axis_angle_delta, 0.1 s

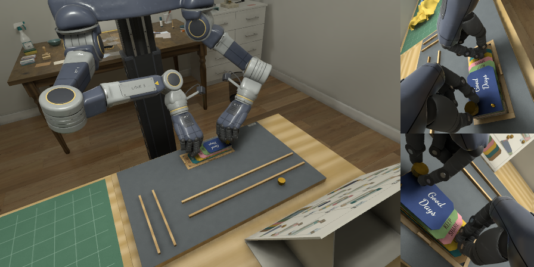R 411 3 45, 0 -10 -99, 99 14 -1, 0, tips 15 41 124, 23 48 125, 6 49 125, -10 43 58, -22 40 53. L 434 123 66, 0 -1 -100, -27 96 -1, 0, tips 4 -35 125, 27 -56 126, 7 -45 69, -10 -41 62, -22 -41 56. Base. Camera 955 -198 571, -73 31 -61, 44 90 -6

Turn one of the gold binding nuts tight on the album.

right position: -0.1 -0.1 -0.6; rotation: -0.70 0.67 0.24 0.6; thumb: 0.1 0.6 -0.2; index: -0.1 0.0 -0.1; middle: 0.0 -0.2 -0.1; ring: 0.0 0.0 0.0; little: 0.0 0.0 0.0
left position: 0.1 0.0 -0.1; rotation: 0.38 0.72 -0.58 0.1; gripper: 0.3; thumb: -0.5 0.2 0.0; index: 0.3 -0.2 0.0; middle: 0.0 0.0 0.0; ring: 0.0 0.0 0.0; little: 0.1 0.0 -0.1
base: 0.0 0.0 0.0
